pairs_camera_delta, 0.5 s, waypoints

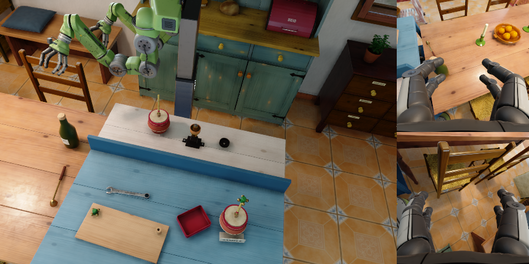R -670 -588 1950, -66 67 34, -72 -69 -2, 126, tips 18 -74 147, 18 74 147, -18 74 147, -18 -74 147. L -736 -317 1501, -47 88 7, -84 -47 27, 71, tips 18 43 146, 18 -44 147, -18 -44 147, -18 44 147. Base. Camera 1363, 9 -62 -78

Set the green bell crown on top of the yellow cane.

R: position x=+0 y=+0 z=-1 | L: position x=+80 y=+171 z=-70 rotation rx=+3.8 ry=-13.2 rz=-17.6 index index_x=+0 index_y=+0 index_z=+0 middle middle_x=+0 middle_y=+0 middle_z=+1 ring ring_x=+0 ring_y=+0 ring_z=+0 | base forward=+0 left=+0 turn_left=+0.0
